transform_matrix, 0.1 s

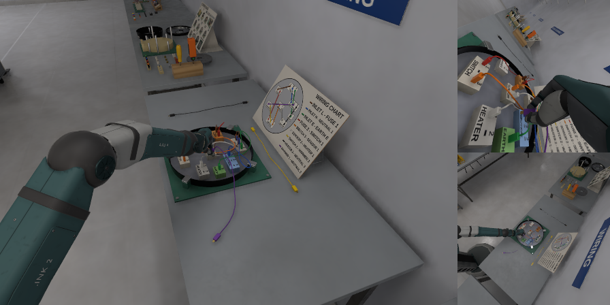R 765 -336 120, 23 -33 -92, 94 -16 30, 1, tips 10 33 125, 16 53 126, 7 45 63. Base. Camera -17 -347 766, 76 -5 -65, -7 -100 0
matrix: 0.248 0.941 0.232 0.765 0.930 -0.164 -0.330 -0.336 -0.272 0.297 -0.915 0.120; gripper: 0.001; thumb: 0.010 0.033 0.125; index: 0.016 0.053 0.126; middle: 0.007 0.045 0.063
base: 0.000 0.000 0.000

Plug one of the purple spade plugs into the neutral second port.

matrix: 0.011 0.984 0.180 0.764 0.824 0.093 -0.558 -0.387 -0.566 0.154 -0.810 0.125; gripper: 0.000; thumb: 0.018 0.056 0.117; index: 0.020 0.034 0.118
